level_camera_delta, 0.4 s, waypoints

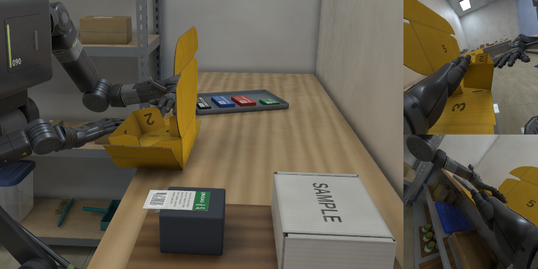R -281 502 1341, 38 81 44, 53 -58 61, 29, tips 56 104 74, 27 143 96, 4 153 102, -18 145 97, -39 122 86. L -130 454 1424, -31 73 -62, -18 59 78, 30, tips 55 -104 74, 27 -144 97, 4 -153 102, -18 -145 97, -40 -123 85. Base. Camera 1302, 0 32 95, 100 -1 0

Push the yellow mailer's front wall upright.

R525486497500500499499t500500500i500500500m500500500r500500500l499502498 L508514498503497487500t501500500i500500500m500500500r500500500l496508508
